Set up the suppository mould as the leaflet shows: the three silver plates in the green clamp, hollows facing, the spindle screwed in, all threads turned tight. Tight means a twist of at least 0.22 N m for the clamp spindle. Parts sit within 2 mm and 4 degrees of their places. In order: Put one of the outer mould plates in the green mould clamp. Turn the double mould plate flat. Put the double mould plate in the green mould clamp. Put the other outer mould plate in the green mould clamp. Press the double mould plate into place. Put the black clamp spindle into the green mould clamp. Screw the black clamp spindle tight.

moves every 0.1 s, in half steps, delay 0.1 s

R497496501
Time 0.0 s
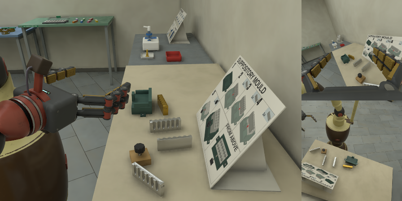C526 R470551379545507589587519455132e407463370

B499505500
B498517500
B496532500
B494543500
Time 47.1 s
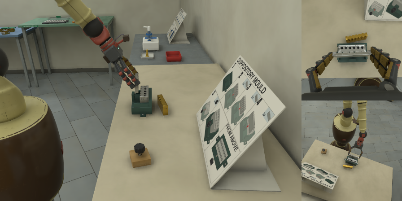C526 R480602506557582501501500400120e385472456

hold
R498496499500500500500
hold
R499496497
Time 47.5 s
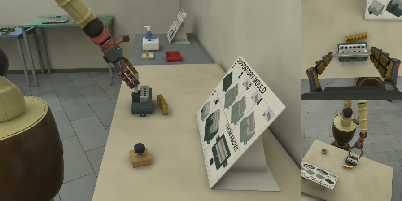C526 R480603507557582500500500400120e386472457

R501506494
R504516493500502500500
R504526493
R503530495
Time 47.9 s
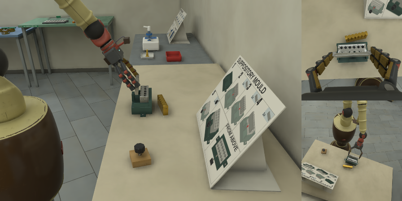C526 R481606506556583499499500400120e388474459

R500534496
R499532497
R497528496
R497522496
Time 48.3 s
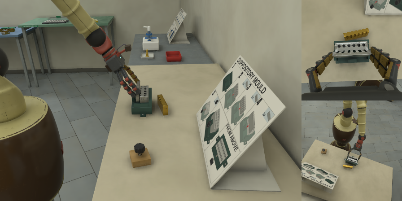C526 R482614506557582499499500400120e390479461

R499518497
R504512497
hold
R504498497
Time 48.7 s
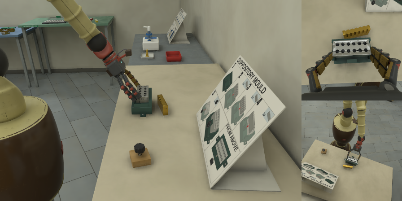C526 R482618506557582499499500400120e391481461

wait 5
R500496496
hold
hold
R500496496500500500512
hold
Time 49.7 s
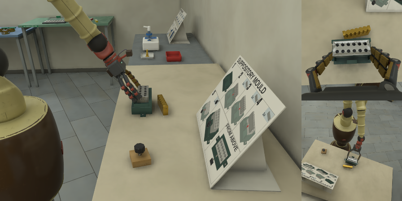C526 R483618506557582500500500400120e392482461

hold
hold
hold
hold
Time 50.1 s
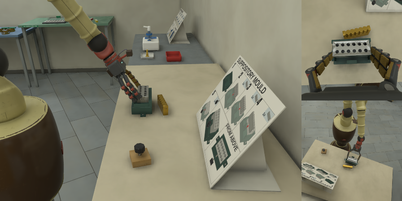C526 R483618506556583500500500400125e392482461

hold
hold
R496490498
R493478496
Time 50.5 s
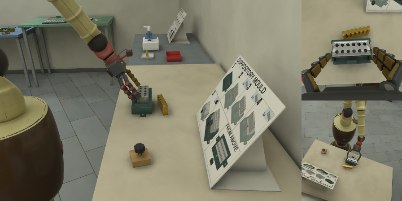C526 R483618506557582500500500400132e392482462

R488460496e484482488
R484446496
R485442490494492499500
R490454475481478497500
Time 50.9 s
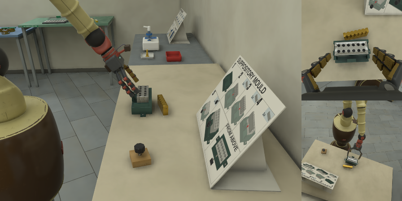C526 R480609505557582500500500400132e386475457

R498472463471464495500
R504486455465456494500
R504492451461454494460
R504494451461452494460
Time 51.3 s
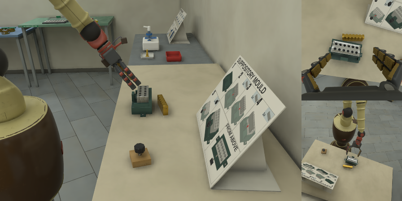C526 R480604499560580499523481404132e384472454

R503494453462452492460
R503494453462452492500
R504494451462452495460
R504496451463452497460
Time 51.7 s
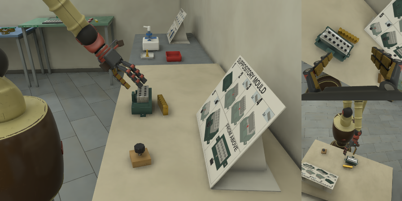C526 R481603489564577498553454428121e382471451

R504498451462452499460
R504498451462450501460
R504498451461450503468
R504500451462452505500
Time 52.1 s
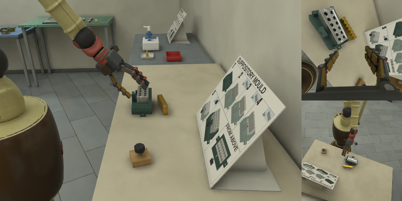C526 R482603478564577502574439474081e381468447

R504500451462452505500
R504502451462452505500
R503502450463452506500
R503502450462452508500
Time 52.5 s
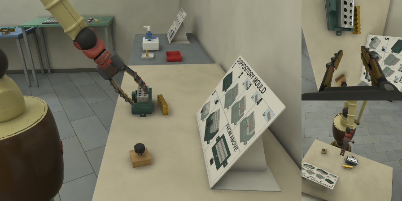C526 R483604470560580502579440514062e383465447

R504500451462450508500
R504502451463450506500
R504502451466450505500
R502502452468448506500
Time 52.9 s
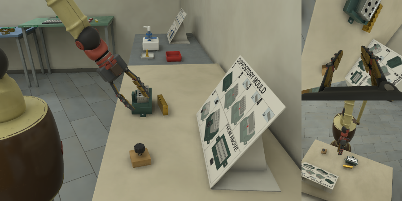C526 R484605460555584502568454557062e389461445

R503502450467448508500
R503504450467448508500
R506504452468446506500
R503502453470446507500
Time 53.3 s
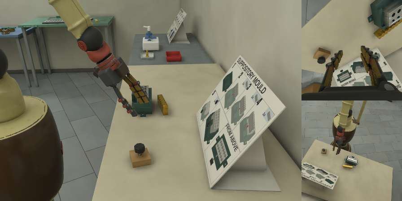C526 R485606449548588502536478590062e394459442

R500502451471446508500
R503504450473444509500
R503504450475444510500
R501504449478444513500
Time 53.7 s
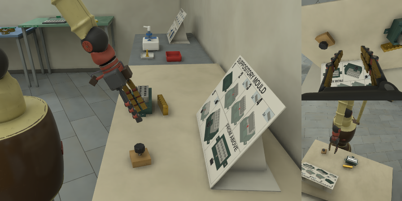C526 R486606440543590503502496600063e395460440

R502506452479442514500
R503508453483442516500
R501508453484442519500
R500506455486442520500
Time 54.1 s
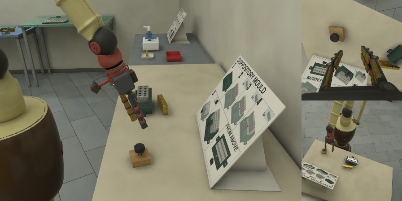C526 R487608430531595506459508591063e399462436

R502506456486444520500
R501506458486446520500
R501506462487450518500
R501504467488456514500
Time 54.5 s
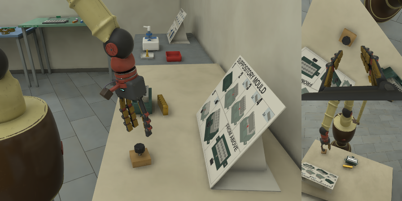C526 R487610421514599506424506565063e408465432

R500502473491464513500
R499500479493472510500
R500500487495480506500
R499500493496486504500
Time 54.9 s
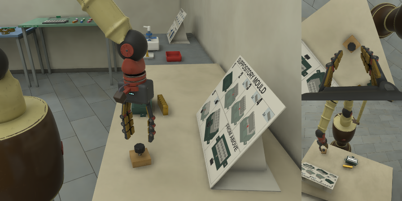C526 R488611414502600502408501539063e415468430

R497498496
hold
hold
hold
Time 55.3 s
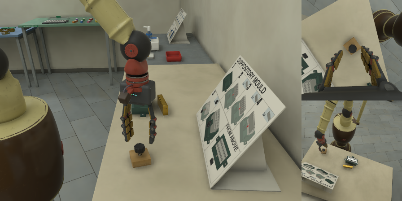C526 R488611413500600500406500535063e416468429

hold
R497498501500498500500
R497502501
R495510502
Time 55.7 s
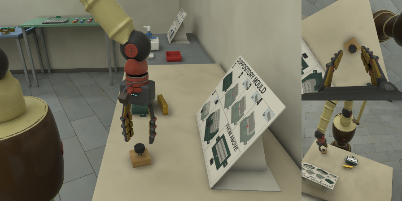C526 R488611413500600500406500534062e416468429

R492522503498500499483
R493530501
R495532502
R496526500
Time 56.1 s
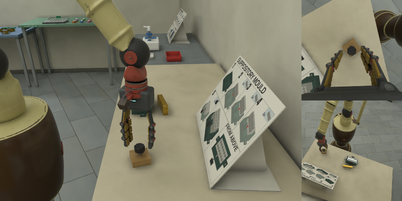C526 R487617413500600500406500534062e418470429

R496520500
R497510501
R499504502
hold
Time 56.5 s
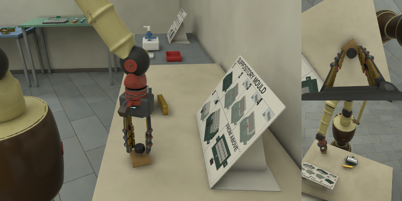C526 R487622413500600500406500534046e421473428

R497496501
R497496501500500500475
hold
hold
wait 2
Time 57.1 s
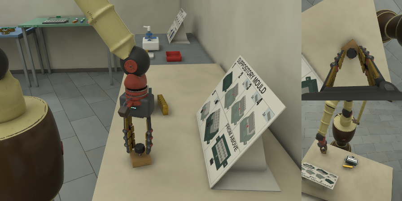C526 R487622413500600500406500534046e421473428

hold
hold
hold
hold
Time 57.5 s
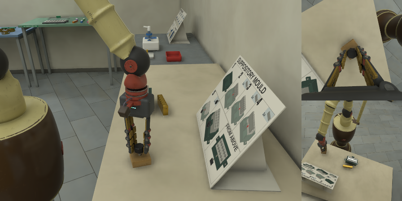C526 R487622413500600500406500534032e421473428

hold
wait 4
R496496504
hold
hold
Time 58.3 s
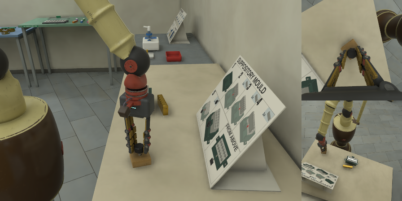C526 R487622414500600500406500534031e421473429

hold
hold
R497482501
R497466501
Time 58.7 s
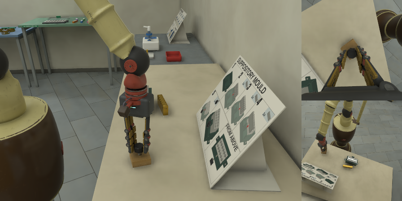C526 R487621414500600500406500534031e421473429

R497448501
R495438506498498499500
R490438520491490496500
R485448535484482492500
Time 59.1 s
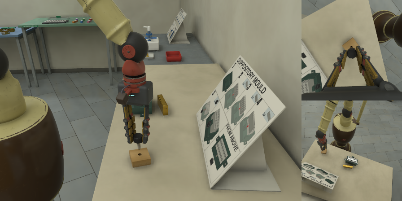C526 R486611414501600499406502533031e415468430

R480470548479478489500
R479488552475476488500
R479496552475476488500
R479496552476474486500
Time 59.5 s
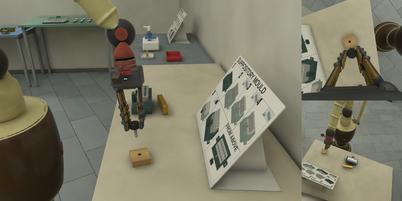C526 R482606425512597481402515513031e402463440

R479496552476474486500
R476496553476474486500
R477496551478474487500
R477496551478474487500
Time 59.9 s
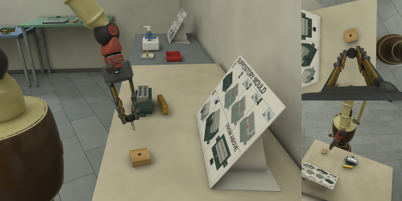C526 R478606437527590467404525490031e392464446

R479496552475476488500
R480496550475476488500
R481496551476474486500
R480498550478474487500
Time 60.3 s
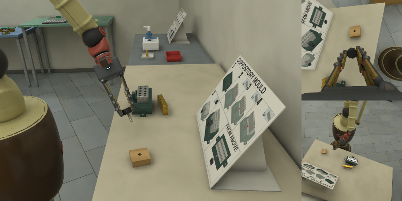C526 R474605448543579457410530467031e386468450

R477498551478474487500
R476500548475474488500
R476502548475474488500
R477506547475476488500
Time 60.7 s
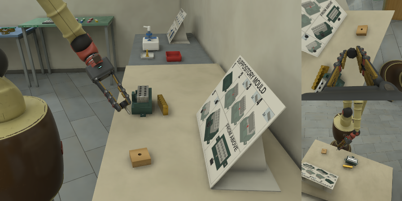C526 R469606459559566453422530445031e384473455

R477508547476474486500
R477510547476474486500
R475512546478474487500
R474516543475474488500
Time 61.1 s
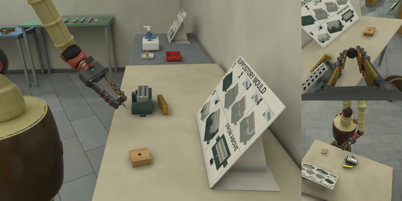C526 R465608468572552454435527429031e385478462

R474518543475474488500
R474518543476474486500
R474518543476474486500
R474518543475474488500
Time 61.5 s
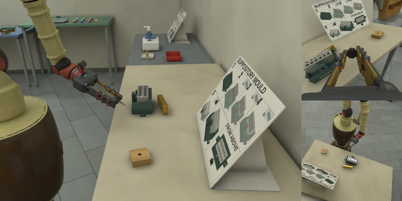C526 R459612480586534461454516413031e385489477

R476518544475474488500
R479518543475474488500
R483520543476474486500
R487520545476474486500e497560565
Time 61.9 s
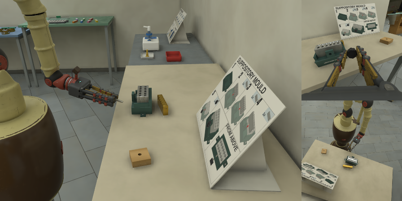C526 R455616490594519473472502404031e383501490

R495518547475474488500
R501518547475474488500
R505516543478476487500
R508514538479478488500
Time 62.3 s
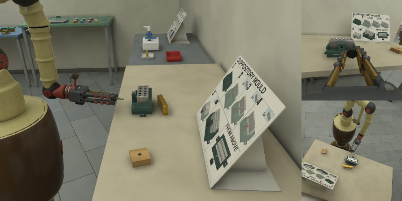C526 R455620499599508487488487402031e383510499

R512512530484482492500
R511508523487486494500
R505502516491490496500
R501500507495494497500
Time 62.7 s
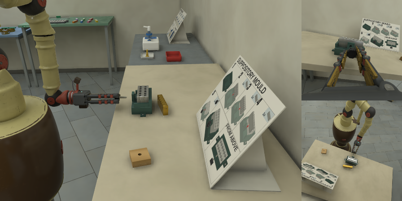C526 R457623506600501498498476403031e386519503

R501498503498496499500
R501498498498498499500
hold
hold
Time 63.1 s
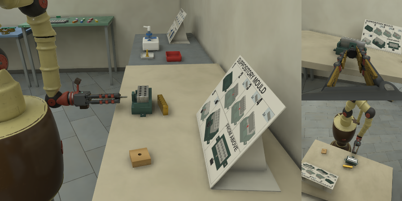C526 R457624507600500500500474403031e387520504

hold
hold
R500496496
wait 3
R502496496
R504496496
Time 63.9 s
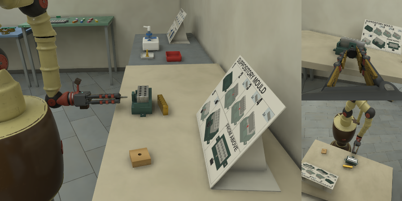C526 R458624506600500500500474403031e387520503

R508494497
R510494498
R511494496500502500500
R509494496
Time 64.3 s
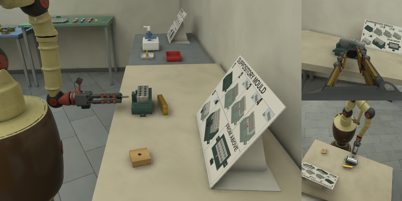C526 R460623506600500500500474403031e389519503

R508494497
R508494497
R511494496
R511496496
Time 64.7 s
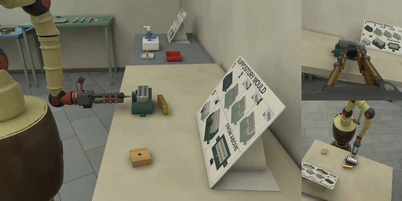C526 R462622506600500500499474403031e391519502

R508496497
R507496499
R508496497
R506498496
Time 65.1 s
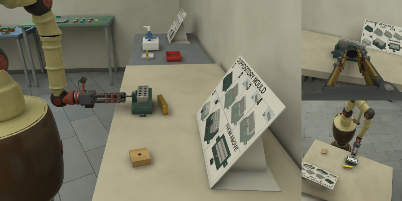C526 R464622506600500500499474403031e392519502

R499496497
hold
hold
hold
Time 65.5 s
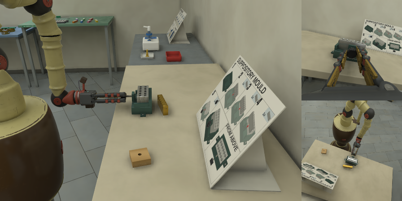C526 R464622506600500500499474403031e392519502

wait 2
R499498497542500501500
R499498497585500500500e500502496
R500498496602500502500
R500498496603500500500
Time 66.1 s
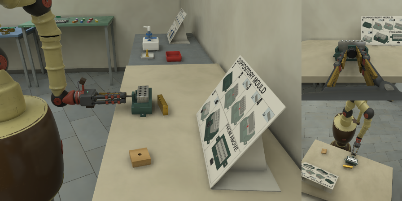C526 R464622506600500499499504400031e392519501

R500498496603498500500
R500498496605498501500
R500498496604498503500
R500498496602500502500
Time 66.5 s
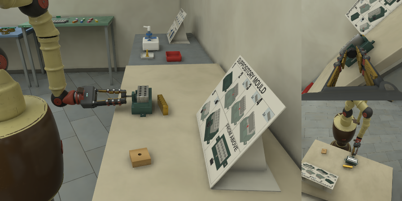C526 R464622506600500499500578438031e390519494

R500498496603500500500
R498498495603500500500
R498500495603500500500
R498500495603500500500
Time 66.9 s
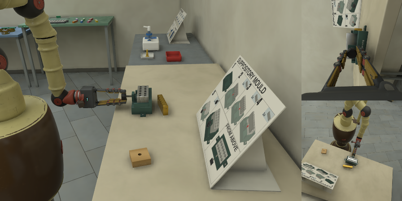C526 R464622506600500500500600508031e388519491

R498500495603500500500
R499500497603500500500
R499500497603500500500
R499500497598500500512
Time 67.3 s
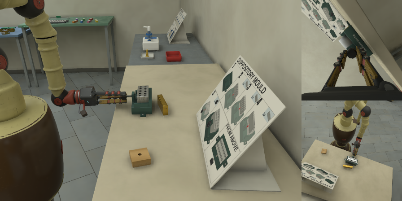C526 R464622506600500500500573568031e389519491

R499500497580500500500
R499500497558500500500
R497500496530500499500
R497500496509500500500
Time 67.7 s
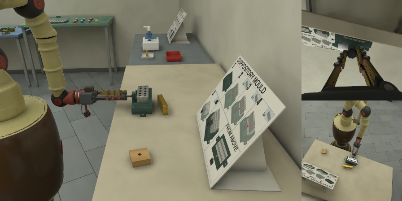C526 R464622506600500500500519598031e389520491

hold
hold
hold
hold
